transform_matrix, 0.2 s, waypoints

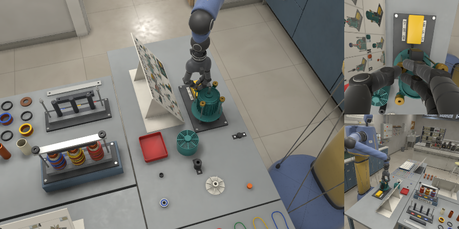R 676 -391 202, -1 1 -100, -100 0 1, 0, tips 0 -11 175, 15 11 179, -15 9 177. Base. Camera 1033 484 1357, -15 -54 -83, -96 27 0
matrix: -0.005 -1.000 -0.007 0.676 -1.000 0.005 0.005 -0.391 -0.005 0.007 -1.000 0.202; gripper: 0.000; thumb: 0.000 -0.011 0.175; index: 0.015 0.011 0.179; middle: -0.015 0.009 0.177
base: 0.000 0.000 0.000

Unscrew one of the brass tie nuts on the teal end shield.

matrix: 0.418 -0.908 -0.002 0.677 -0.908 -0.418 -0.001 -0.392 0.000 0.002 -1.000 0.201; thumb: 0.000 -0.006 0.172; index: 0.015 0.001 0.175; middle: -0.015 0.003 0.175
